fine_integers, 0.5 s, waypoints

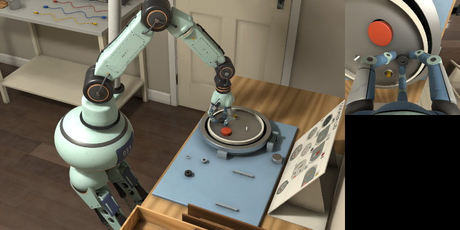R 415 210 921, 0 0 -100, -85 53 0, 32, tips 0 -24 147, 21 12 147, -21 12 147. Base. Camera 844 -1206 2045, -34 73 -60, 92 40 -3
41518,21024,92089,-15169,27510,4,3231,0,-2405,14669,2086,1190,14690,-2133,1186,14673,0,0,0

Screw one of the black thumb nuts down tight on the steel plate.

41559,21003,92087,-24615,19535,10,2182,0,-1905,14669,1586,890,14690,-1633,985,14673,-36,-22,1
